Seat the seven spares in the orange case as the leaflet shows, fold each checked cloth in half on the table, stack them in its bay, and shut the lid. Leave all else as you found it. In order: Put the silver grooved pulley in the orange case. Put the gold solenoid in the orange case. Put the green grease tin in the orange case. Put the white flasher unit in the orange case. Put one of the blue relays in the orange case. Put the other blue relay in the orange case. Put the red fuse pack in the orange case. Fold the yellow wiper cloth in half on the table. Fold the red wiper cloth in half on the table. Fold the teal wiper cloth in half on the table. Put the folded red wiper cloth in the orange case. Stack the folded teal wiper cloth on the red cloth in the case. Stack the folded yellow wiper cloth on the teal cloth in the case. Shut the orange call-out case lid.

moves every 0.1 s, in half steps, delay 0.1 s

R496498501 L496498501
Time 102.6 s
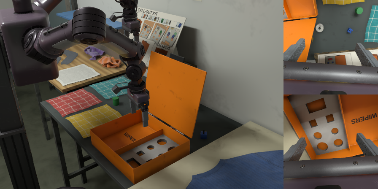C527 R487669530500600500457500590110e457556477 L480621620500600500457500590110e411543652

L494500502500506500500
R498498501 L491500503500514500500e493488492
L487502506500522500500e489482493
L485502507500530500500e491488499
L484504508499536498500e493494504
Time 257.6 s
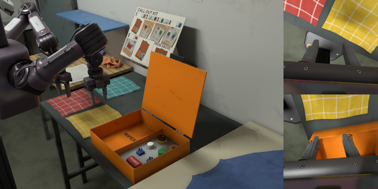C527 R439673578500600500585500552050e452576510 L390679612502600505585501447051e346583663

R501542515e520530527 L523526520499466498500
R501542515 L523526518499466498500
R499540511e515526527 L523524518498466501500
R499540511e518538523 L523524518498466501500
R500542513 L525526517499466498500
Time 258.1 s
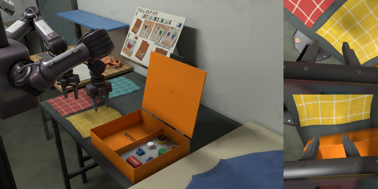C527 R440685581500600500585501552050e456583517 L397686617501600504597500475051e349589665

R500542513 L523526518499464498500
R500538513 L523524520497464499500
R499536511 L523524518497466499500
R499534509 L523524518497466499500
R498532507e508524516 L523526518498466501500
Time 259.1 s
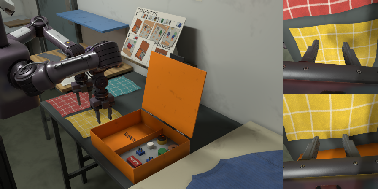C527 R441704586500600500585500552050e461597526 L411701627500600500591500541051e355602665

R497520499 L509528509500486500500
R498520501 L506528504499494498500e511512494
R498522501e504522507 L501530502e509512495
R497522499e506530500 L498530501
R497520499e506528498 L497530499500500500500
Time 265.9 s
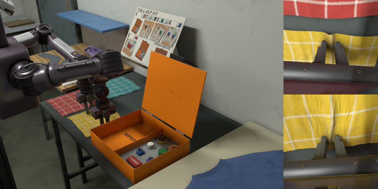C527 R441716586500600500585500553012e463606528 L414716629500600501585500553012e359611664

L498504501
hold
R498500501 L498500501
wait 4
R497500499500500500494 L497500499500500500494
R497500499500500500494 L497500499500500500494
R498500501500500500494 L498500501500500500494
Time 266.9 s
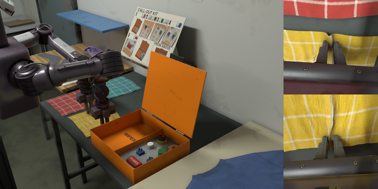C527 R441716586500600500585500553012e463606528 L414716629500600501585500553011e359611664

hold
hold
hold
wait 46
R500492500 L500492500
R500482500 L500482500
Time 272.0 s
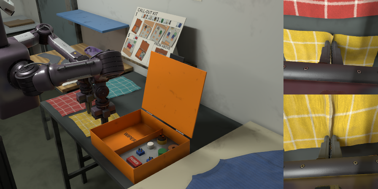C527 R441716587500600500585500552003e463606529 L414716629499600501585500553003e359611664

R501474502 L501474502
R501468502 L501468502
R501464502 L501464502
R503464503 L503464501
R503466503 L503466503
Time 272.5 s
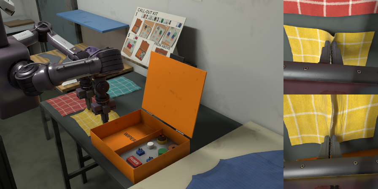C527 R442709587500600500585500552003e462603526 L415709630500600501585500553003e358607664

R503466503 L503466503
R501466502 L501466502
R501464502 L501466502
R501464502 L501466504
R503466503 L501466504e497476497
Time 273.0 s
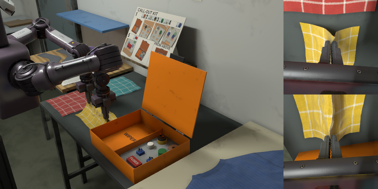C527 R443700588500600500585500552003e462599524 L416700631500600501585500553003e357603664

R503466503 L503464503e499466492
R501466504 L503466501e501464489
R501466502 L501466502e499468490
R501466502 L501468502
R501472502 L501474502
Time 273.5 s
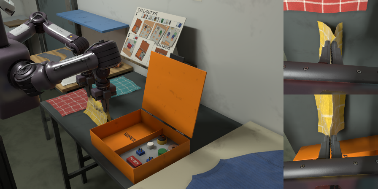C527 R444691589500600500585500553003e461595522 L417691632499600501585500553003e356594662

R501482502 L501480502
R500490500
hold
hold
hold
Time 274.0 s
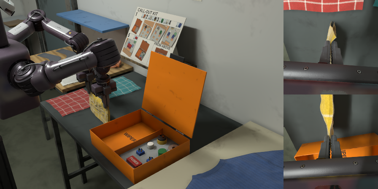C527 R445687589500600500585500553003e460593521 L418687632499600501585500553003e355592662

hold
hold
hold
hold
hold
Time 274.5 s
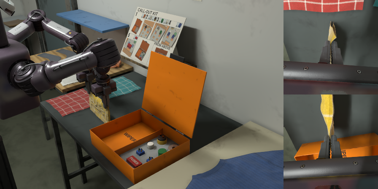C527 R445687589500600500585500553003e460593521 L418687632499600501585500553003e355592662

hold
hold
hold
hold
hold
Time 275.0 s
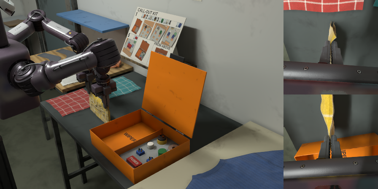C527 R445687589500600500585500553003e460593521 L418687632499600501585500553003e355592662

hold
hold
hold
hold
hold
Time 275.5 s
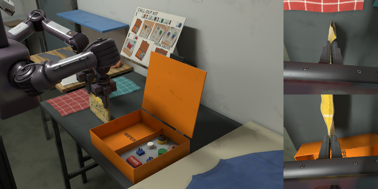C527 R445687589500600500585500553003e460593521 L418687632499600501585500553003e355592662

hold
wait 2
R491504497 L490502495
R482508491 L484508491
R477512487e501500502 L477514487
R473516484 L472516484
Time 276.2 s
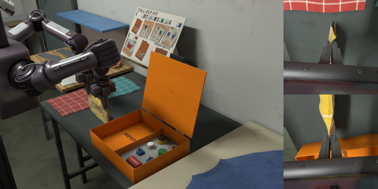C527 R443688588500600500585500553003e460594521 L416688631499600501585500553003e355593663

R471518482 L471518482
R471520482 L473520482
R473522484 L473522484
R473524484 L474522485
R473522484 L473522484
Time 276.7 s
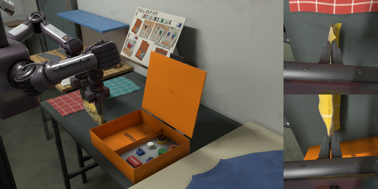C527 R436693584500600500585500552003e461595521 L409693627499600501585500553003e353596665

R473522484 L472524484
R473522484 L472524484
R474522485 L473522484
R474524485 L476524485
R476526485 L476524485e503510501
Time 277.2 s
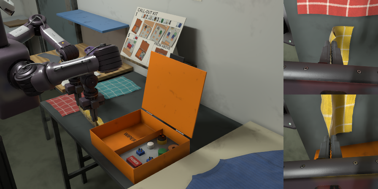C527 R429700580500600500585500553003e462599522 L402700622500600501585500553003e353599666

R476526485 L476524485
R476524485 L476526485
R476524485 L476526485
R476526485 L476526485
R476528485e501510516 L477526487
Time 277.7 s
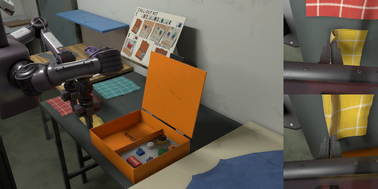C527 R423707576500600500585500552003e463603524 L396707618499600501585500553003e353603667

R477526487e499514517 L477526487
R482518489e500512513 L480520490
R487512492e500512506 L487512492
R492506496 L494504496
L495502497
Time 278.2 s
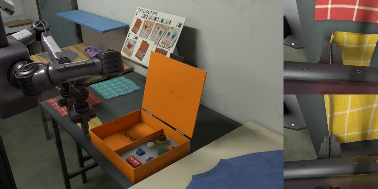C527 R418713573500600500585500553003e463607528 L391713616500600501585500553003e354607667

hold
hold
R498498501500500500527 L498500501500500500527
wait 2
L497498499
hold
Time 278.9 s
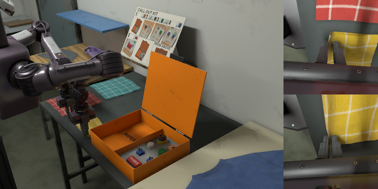C527 R418714573500600500585500553013e463607528 L391714615499600501585500553018e354608667

hold
hold
hold
R496492499 L497492499
R494484500500500500504 L496484499500500500504
R491476503 L491476503
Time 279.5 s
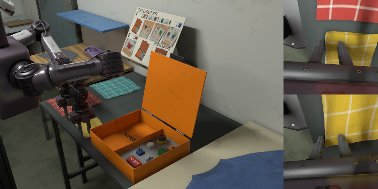C527 R418713573500600500585500552030e463607528 L391713615499600501585500553030e354607667

R489474510499500498507 L487474511499500498507
R487476525 L484478527
R486482545500498500509 L482484542500498500503e460480518
R483488563500496500500 L477490558500496500500
R480494574500494500503 L475492571500494500500
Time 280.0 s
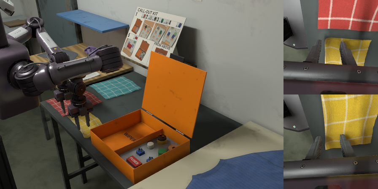C527 R415707580500600500585500553039e462604533 L387707622500600500584500554040e347603670

R479496583500494500500 L474496580500494500500
R479498587502496499503 L474498585500496500505
R479498589502496499500e467500572 L472500585500496500500e429494515
R481498589500494500500e463500572 L474498585500494500503e434498510
R481498589500494500500e457504567 L474498585e432518512
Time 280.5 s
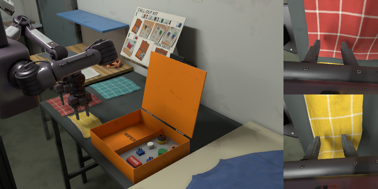C527 R410707604500600500582500557045e455604554 L381707645500600500582500557048e327601677

R480500587502496499505 L474500585502496499500
R482500584502496499500 L475502582502494499500
R482502578502496499500 L475502578500494500500
R481506570 L477506569
R481512563501498502500 L480510561502500499503
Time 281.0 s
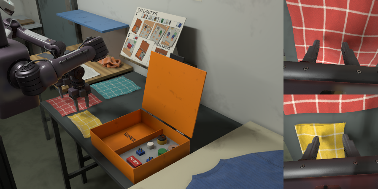C527 R405707628501600500579499561050e443605571 L374707669500600499579500561048e310604678

R481514557 L482514554e479518501
R484514552502500499500 L481516551e485522501
R485512539 L484512539
R489508525 L490506527
R496504512 L496502512
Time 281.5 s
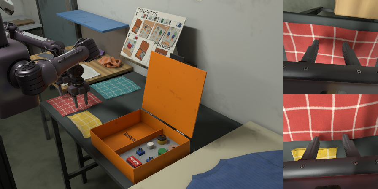C527 R401711642500600500579500561050e432610581 L370711683501600500579500561051e304608678

hold
hold
hold
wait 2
R501498496 L501496496
R503498495 L503496495
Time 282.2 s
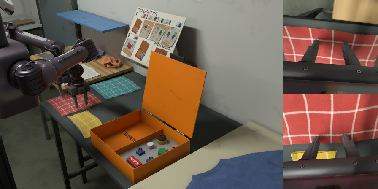C527 R401712643500600500579500561050e430610583 L369712684501600500579499561051e303609678

hold
hold
hold
R499504498 L500504500
R499508498500502500500 L501508502
R499514498 L499514504501502502500
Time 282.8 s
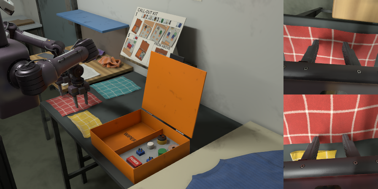C527 R401712643500600500579500561050e431610582 L370712684501600500579499561051e304609678

R499516498500502500500 L499516504501504502500
R499514498500502500500 L501512504
R499508498500502500500 L501508504
hold
hold
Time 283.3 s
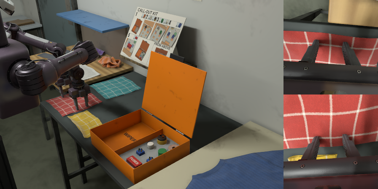C527 R401716643500600500580500559050e430613583 L370716685500600500580500560051e306610679

hold
R499500498
R499502498 L501500497
L501502496
L499502496
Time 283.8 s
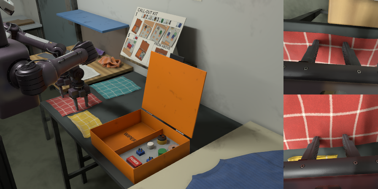C527 R401716643500600500580500559050e429613583 L370716685500600500580500560051e306610679

R501502497
R501504497
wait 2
R501502496500500500490 L499504496498500501490
R501502496500500500490 L499504496498500501490
R499504498500500500490 L499502496500500500490
L499502496500500500490
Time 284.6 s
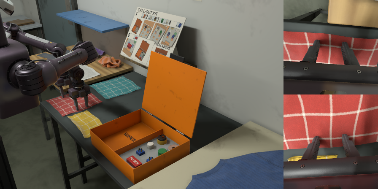C527 R401716643500600500580500559042e429613583 L370716685500600500580500560041e306610679

R501502496500500500490 L499502498500500500490
R501502497500500500490 L499504498500500500490
R501504497500500500490 L499504498500500500490
R501504497500500500490 L499502498
R501502497500500500490 L499502498500500500490
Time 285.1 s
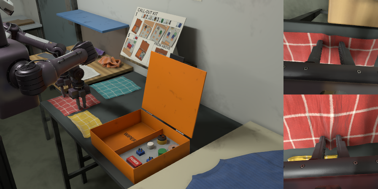C527 R401716643500600500580500559022e429613584 L370716685500600500580500560032e306610679

R501502496500500500490 L499502496500500500490
R499504496500500500494 L499504496500500500490
R499502496500500500494 L499504498500500500490
L499502498500500500490
R501504497501500502495 L499502498498500501490
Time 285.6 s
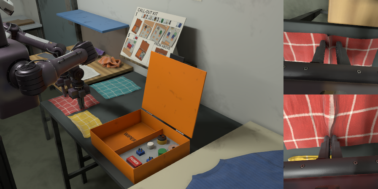C527 R401716643500600499580500559003e429613584 L370716685500600500580500560022e306610679

L499502498500500500490
hold
L497504497500500500490
R501502497 L497504499500500500494
L497504499500500500495
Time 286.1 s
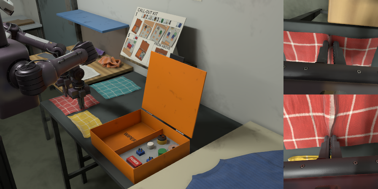C527 R401716643499600500580501560003e430613583 L370716685500600500580500560005e306610679

R501504497
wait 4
L499502498
hold
L500504500
hold
R501502497
hold
R501504497
L499502498
hold
hold
L500504500
hold
R501502497
hold
R501504497
L499502498
hold
L500504500
hold
hold
hold
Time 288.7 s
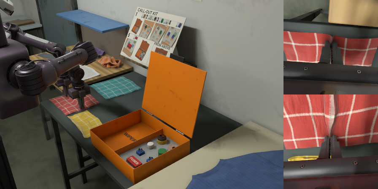C527 R401716643499600500580501560003e430614583 L370716685500600500580500560003e306610679

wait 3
L499502498
hold
R501502497
hold
hold
R502494499 L502494499
R504484501 L503484501
R504472501 L504472501
R504466499 L504464501
R506462498 L504462501
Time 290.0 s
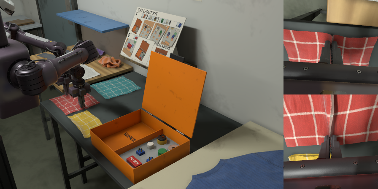C527 R401713644499600500580501559003e430612583 L371713686500600500580500560003e305609679

R504462501 L504462501
R505462503 L504464501
R507464502 L505462503
R507464502 L505462503
R504462501 L505462503
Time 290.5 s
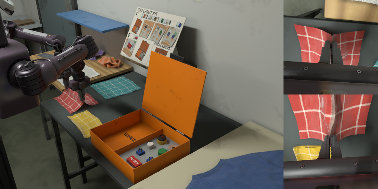C527 R403703645499600500580501560003e431606582 L372703687500600500580500560003e304606678

R504462501 L504464501
R504464501 L504462501
R504464499 L504462501
R501464497e491474499 L502464499e508482497
R496468495e489470499 L499468496e501478496
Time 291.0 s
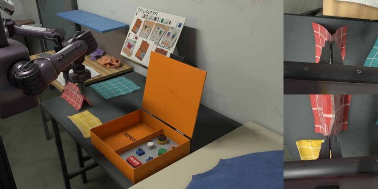C527 R404693646499600500580501559003e431600580 L373693688500600500580500560003e303603678

R493474492e491476499 L493474492e499482496
R490486489 L487486487e497490497
R484498484 L482498485e491494497
R481510481 L479508482
R477518480 L477516482
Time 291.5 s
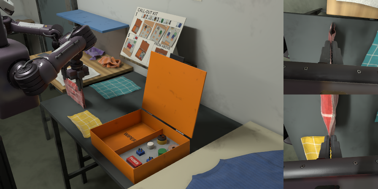C527 R402688644500600500580501559003e431595579 L371688686500600500580500559003e301599676

R477520480 L477522480
R477522480 L477522480
R478524480 L478522480
R478524480 L478524480
R478522480 L478524480
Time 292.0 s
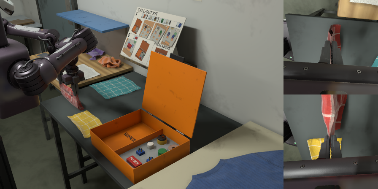C527 R396694640499600500580501559003e431598580 L365694682500600500580500560003e295602676

R479522482 L479522482
R479524482 L479522482
R478524480 L477522482
R478524480 L477524480
R479524482 L479524482
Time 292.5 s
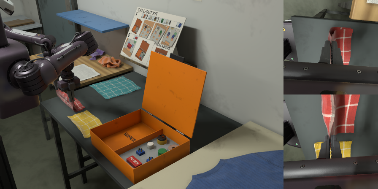C527 R390701635499600500580501559003e431602581 L359701677500600500580500560003e290606675

R479524482 L479524482
R479524482 L479524482
R481524481 L479524482
R479526482e496524506 L479524482
R479526482e496526506 L479524482
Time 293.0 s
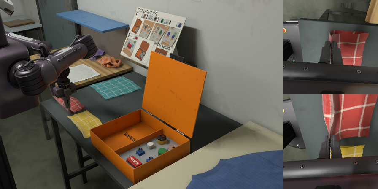C527 R384708631499600500580501560003e430607582 L353708673500600500580500560003e286610674

R481524481e494524506 L481522481e488518496
R485518486 L485518486e491516497
R488512489 L488512489e493512498
L494504494e497506499
R499500496
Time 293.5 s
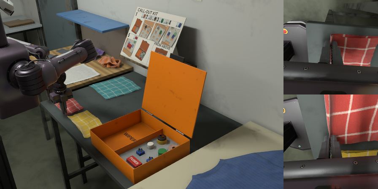C527 R379714627500600500580501559003e429611584 L349714669500600500580500560003e282614672

hold
hold
R499500498500500500528 L499498498500500500527
hold
hold
R501498496
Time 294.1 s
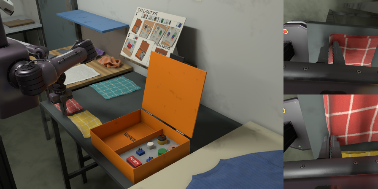C527 R379714627500600500580501559003e429612584 L348714669500600500580500559015e282614672

hold
hold
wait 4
R499494498 L499492496
R499486496502500499503 L498484494500500500504
R499480492 L503476495
